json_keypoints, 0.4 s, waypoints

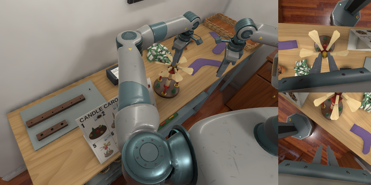R 497 -290 296, -4 -7 -100, 85 -53 0, 19. L 646 -95 254, 0 0 -100, -65 76 0, 23. Base. Camera -1 299 885, 57 -17 -80, -18 -98 9
{"right": {"points": [501.4, -281.9, 415.4, 480.5, -279.8, 295.7, 513.3, -300.3, 295.9]}, "left": {"points": [646.2, -94.9, 374.1, 632.1, -78.5, 254.1, 660.2, -111.7, 254.2]}, "base": [0.0, 0.0, 0.000]}

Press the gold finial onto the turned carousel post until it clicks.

{"right": {"points": [501.7, -282.0, 415.3, 480.7, -279.9, 295.6, 513.6, -300.4, 295.7]}, "left": {"points": [646.9, -95.3, 361.3, 636.3, -82.8, 241.3, 657.6, -107.9, 241.3]}}
